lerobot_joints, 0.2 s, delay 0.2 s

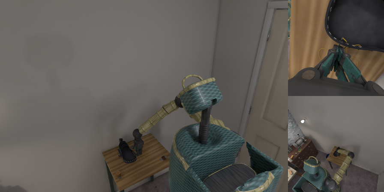R joints 96 8 51 88 -82 -52 -21, 722 94 86, 0 0 -100, 99 12 0, 1. Torso joints 790. Camera -469 522 1313, 82 -35 -45, -42 -91 -5
{"j1.pos": 95.9, "j2.pos": 8.0, "j3.pos": 50.7, "j4.pos": 88.3, "j5.pos": -81.6, "j6.pos": -51.9, "j7.pos": -21.5, "grip.pos": 1, "t1.pos": 789.7}

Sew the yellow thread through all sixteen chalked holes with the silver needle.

{"j1.pos": 97.1, "j2.pos": 5.1, "j3.pos": 48.4, "j4.pos": 87.2, "j5.pos": -82.0, "j6.pos": -57.5, "j7.pos": -19.7, "grip.pos": 0, "t1.pos": 789.0}
